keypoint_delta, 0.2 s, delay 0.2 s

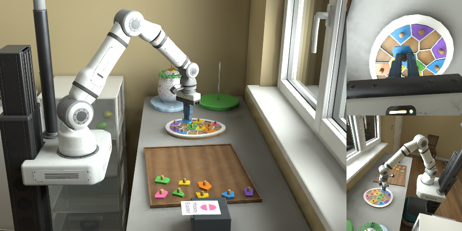R 70 726 1911, 0 100 -1, -71 0 71, 11. Camera 809, 0 35 94, 100 0 0

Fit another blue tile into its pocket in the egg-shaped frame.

R484514561492501511506500494
